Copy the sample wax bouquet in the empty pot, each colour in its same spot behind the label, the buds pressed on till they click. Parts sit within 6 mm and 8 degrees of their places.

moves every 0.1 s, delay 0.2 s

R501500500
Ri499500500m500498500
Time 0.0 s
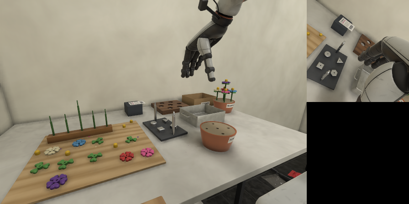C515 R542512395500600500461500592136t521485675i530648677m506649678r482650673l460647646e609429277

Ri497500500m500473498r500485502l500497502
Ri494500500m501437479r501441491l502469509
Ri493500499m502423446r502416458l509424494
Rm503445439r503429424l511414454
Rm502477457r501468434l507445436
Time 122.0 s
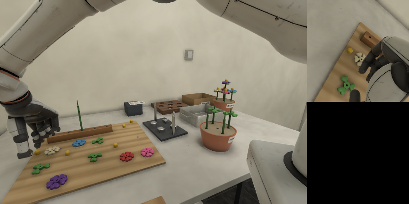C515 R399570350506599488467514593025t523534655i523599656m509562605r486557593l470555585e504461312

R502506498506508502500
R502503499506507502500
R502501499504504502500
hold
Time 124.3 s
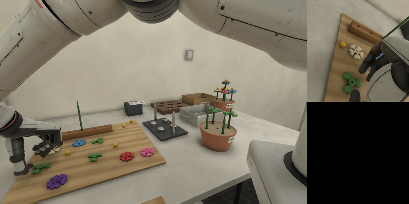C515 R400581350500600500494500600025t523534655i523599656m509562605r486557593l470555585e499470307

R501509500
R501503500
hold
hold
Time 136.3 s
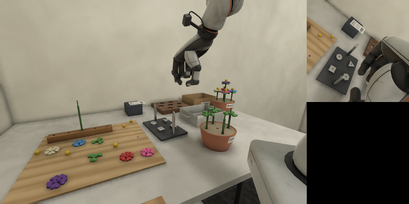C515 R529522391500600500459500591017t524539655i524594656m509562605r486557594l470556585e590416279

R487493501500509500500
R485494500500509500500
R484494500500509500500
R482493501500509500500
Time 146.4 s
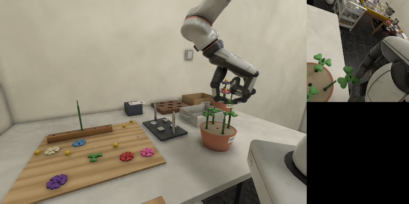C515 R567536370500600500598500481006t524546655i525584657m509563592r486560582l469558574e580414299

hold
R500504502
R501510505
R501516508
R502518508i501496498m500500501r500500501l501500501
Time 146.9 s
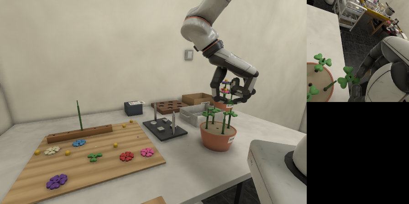C515 R567536370500600500598500481005t524546655i525584657m509563594r486559584l469557576e579414300

R501517505
R500514501m499500500r500500499l500501500
R500510499t501505498i501495498m500500498r500501498l500501498
R500506499m500501497r500501497
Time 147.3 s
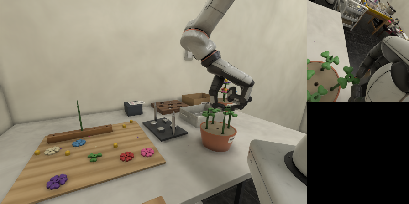C515 R567544373500600500598500481005t524546655i525584657m509563595r486559584l470557576e575415307

R500503500t500505498m500501496r500501497l500501498
Rt499503499i500497499m500500499r500500499
Rm500499501r500500501l501500501
Rm500499503l501499502
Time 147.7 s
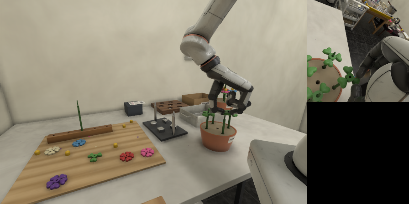C515 R567547373500600500598500481006t525546655i526584657m509564592r486560582l469558574e574415309

R501501500t501504498i501496498r500499502
R501506499i501495497r499500500
R500511499m500501499r499500499l500500499
R500512500m500501498r500501498l500501498
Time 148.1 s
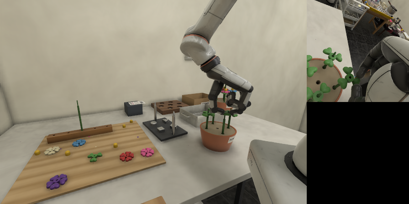C515 R568548373500600500598500481005t524546655i525584657m509562593r486560583l469558575e574415309

R500511500t500504499i501497499l500501499
R500507499t500501500i500499500m500499500r500500501l501500501
Rt500499500i500501500m500499502
Rt500498500i500502500l500499501
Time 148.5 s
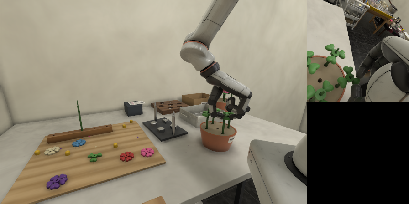C515 R568553373500600500598500481006t525546655i525584657m509563592r486560582l469559574e572416312

Rt500497500i500503500
Rt500494500i499507500m500499505r500499503l501498503
Rt500496500i499507500m500499508r500501505l501498504
Rm500500508r500501505l501498504
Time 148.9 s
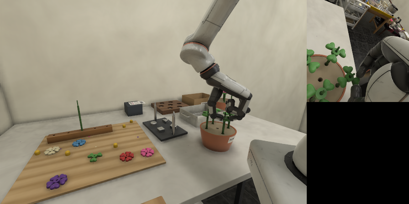C515 R567553373500600500598500481008t525544655i526586657m509562594r486560583l469558575e572416313

Rm500500506r500501504l501498504
Rm500500504r500500503l501499503
Ri500500499
Rr500499502l500501502
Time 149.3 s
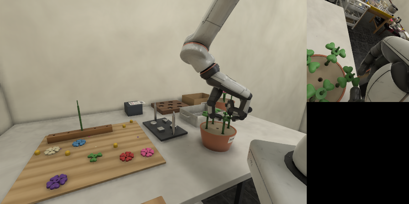C515 R567553373500600500598500481015t524540655i525593657m509562603r486560589l469555580e572416313

hold
Rl500501502
Rr500499501
R500499500r500499501
R500493500r500499501
R499486500t499497500i499503500r500499501
R492477501500498500500t499491500i499508500r500499501
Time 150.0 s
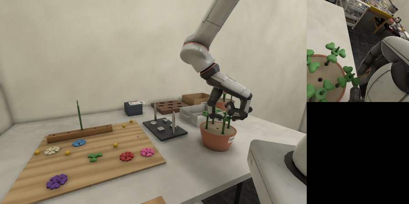C515 R567553373500600500598500481015t524540655i525593656m509561605r486558592l469556584e572416313

R482473502500496500500t498490503i498509503
R466482505501494500500
R452494506502492500500t499497502
R445500507502490501500
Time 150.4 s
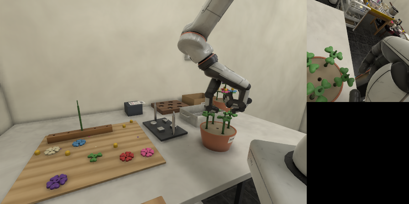C515 R564544373500600500599500484026t523533656i523600657m509561605r486557593l469556584e574415307

R445501507502490501500
R446501507501490502500
R446500507501489502500
R446500507502489502500
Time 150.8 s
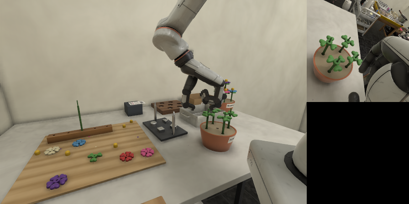C515 R541543376500600504600500498030t522530658i523602659m509561605r486557594l469556584e566416312

R445500507502490503500
R446500507502490503500
R447500507502489502500
R446500507502489502500
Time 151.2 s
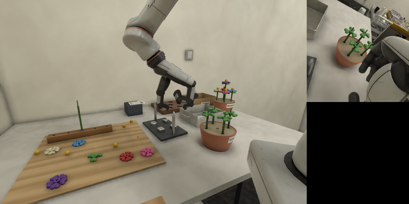C515 R517543378499600505599501513030t522530658i523602659m509561605r486557594l469556584e555420316

R445501507502489503500
R446501507502489503500
R446501507502489502500
R447503507503490502500
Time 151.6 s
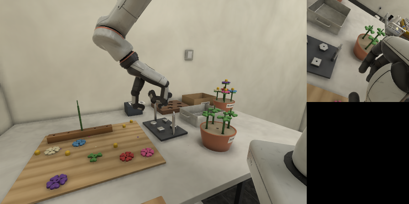C515 R490543381496600508595501530030t522530658i523602659m509561605r486557594l469556584e539428319

R447506507503489503500
R447510507502489503500
R448513507502489502500
R449517507503489502500
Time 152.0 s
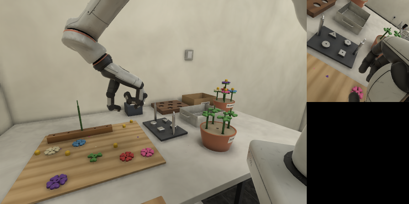C515 R469544383494599510590501543030t522530658i523602659m509561605r486557594l469556584e530434320

R451521507503489503500
R453525506502489503500
R455527506502488503500
R456530506503488503500
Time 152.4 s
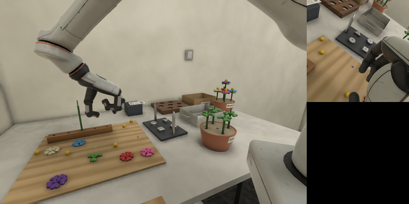C515 R447552386492599511582501557030t522530658i523602659m509561605r486557594l469556584e516448322

R458532506503489503500
R461531506502490502500
R465528505502491502500
R475520504502493503500
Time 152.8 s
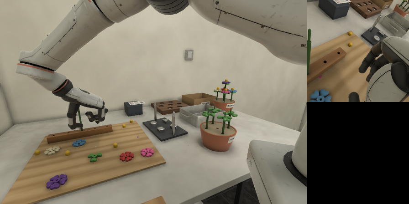C515 R427565388488599512572500569030t522530658i523602659m509561605r486557594l469556584e505465323

R485512502
R493504502501498502500
hold
hold
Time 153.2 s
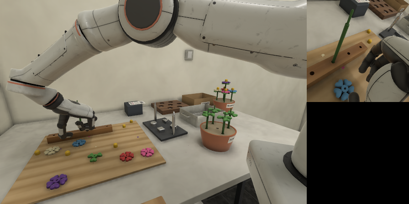C515 R415574389486598513565500576030t522530658i523602659m509561605r486557594l469556584e500479323

hold
hold
hold
hold
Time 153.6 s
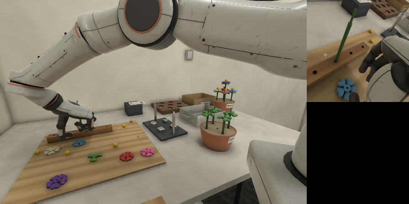C515 R414574389485598513565500576030t522530658i523602659m509561605r486557594l469556584e500479323

hold
R500502501
R499507502
R498515503
R497520504500499500500
R498521503
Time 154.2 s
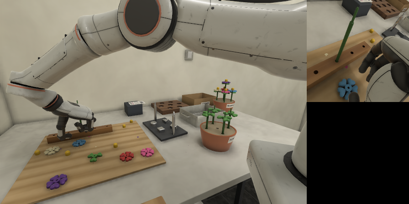C515 R414576390485598513565500576030t522530658i523602659m509561605r486557594l469556584e499481323

R500518501
R501513500
R501508500
hold
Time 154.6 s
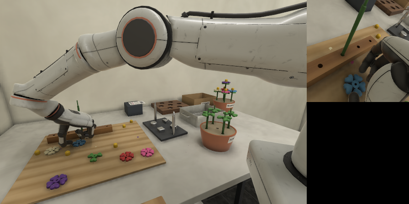C515 R413585391485598513564500577030t522530658i523602659m509561605r486557594l469556584e498489324

R501501500
hold
Rt502503498i501498497
Rt502505497i501496497
Rt501505498i501496498
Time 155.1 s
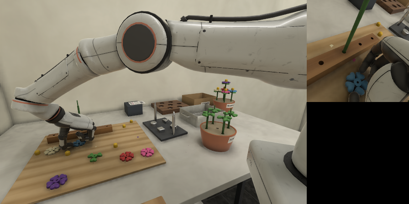C515 R412587391485598513564500577030t522530657i523602659m509561605r486557594l469556584e498491324

Rt499498501i500496500
Rt499499501i500498499
Rt500502500i501497498m500500497r500500497l501500497
Ri500498499m500500495r500500496
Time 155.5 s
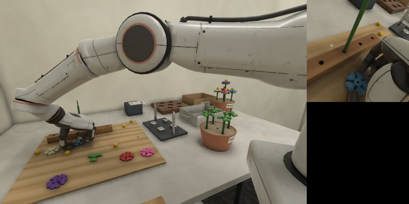C515 R412587391485598513564500577026t523532656i524598657m509561605r486557594l469556584e498491324

Rt501504498r500500496l501501496
Rt501505497i500496499m500500495r500500496l501501496
Rm500500496r500500496
Rt500507498i501493499m500500496r500501496l500501497
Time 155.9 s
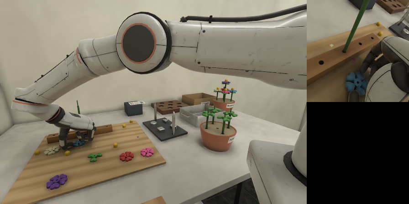C515 R412587391485598513564500577026t524533655i524599656m509561600r486557589l470556581e498491324

R501498500i501493498m500500496r500501496l500501497
R501493500m500500496r500501496l500501497
R503486500m500500496r499501496l500501497
R509476500500501500500m500501496l500501497
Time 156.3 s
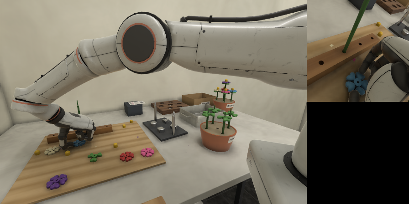C515 R412587391485598513564500577026t524533655i524598657m509562595r486558584l470558576e498491324

R517470499499503500500r499501497
R528467499499504500500
R538466498498505499500m500502499r500502499l500501499
R542466498498506498500
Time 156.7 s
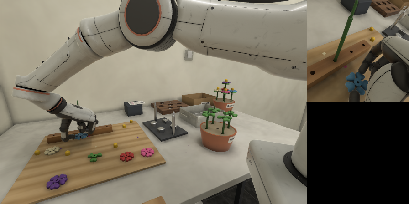C515 R417576391485598513566500575026t524533655i524598657m509563590r486559580l469559573e500480324

R542466498498507498500
R543467498498507498500
R544467498498507498500
R544467498498507497500
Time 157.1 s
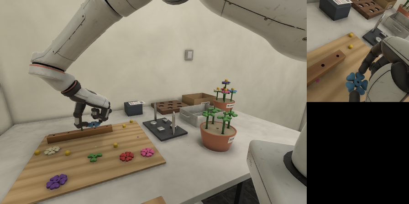C515 R435562391486598512572502569027t524533655i524598657m509564589r486560580l469560572e510458324

R544468498498507497500
R545471498498507498500
R546474498498507498500
R549477498498507497500
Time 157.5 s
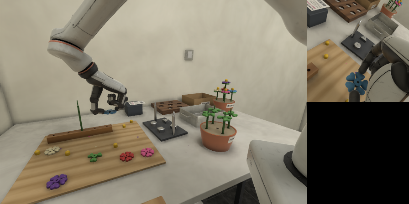C515 R454548390489599511578502562027t524533655i524598657m509564589r486560580l469560572e522441322

R550480498498507497500
R551484498498507498500
R552487497498507498500
R553491497498507497500
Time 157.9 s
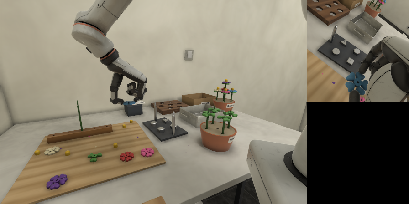C515 R476539390491599509584503554027t524533655i524598657m509564589r486560580l469560572e536430320

R553494498498507497500
R553497498498507498500
R554498498498507498500
R554499497498507498500
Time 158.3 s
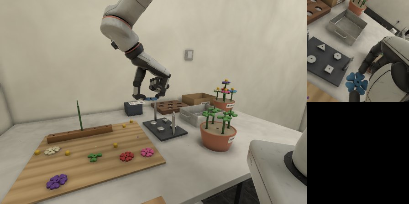C515 R499536389493599508589503545027t524533655i524598657m509564589r486560580l469560572e550422316

R553499497498507498500
R554499497498507497500
R554499498498506497500
R554500498499506498500
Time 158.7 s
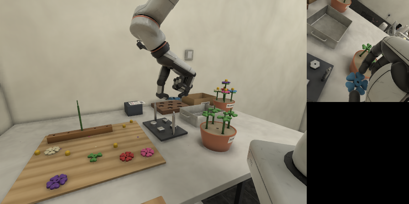C515 R522535389495600505593503536027t524533655i524598657m509564589r486560580l469560572e562417312

R553500498499507498500
R553499497498507497500
R553499498498507497500
R553499498499507497500
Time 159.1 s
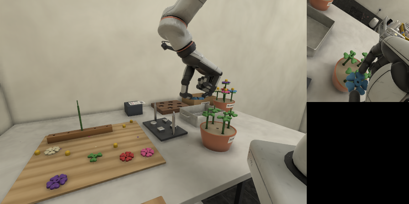C515 R546535388496600503596503527027t524533655i524598657m509564589r486560580l469560572e572415307

R552499498499506497500
R549499498499506498500
R544500498499506498500
R531499499499504497500
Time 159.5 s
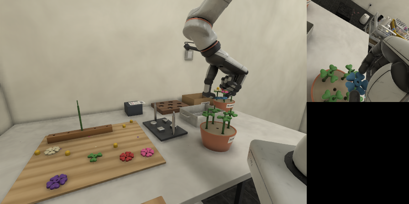C515 R569535388498600501598502518027t524533655i524598657m509564589r486560580l469560572e579414301

R519499499
R508499500500501498500
hold
R500500501
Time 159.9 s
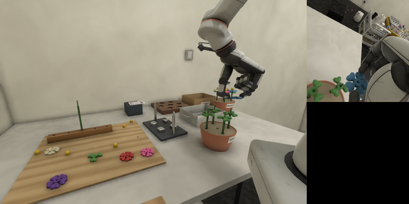C515 R581535387499600500599501513027t524533655i524598657m509564589r486560580l469560572e581414298

hold
R500500500500500499500
hold
R500501501501500500500
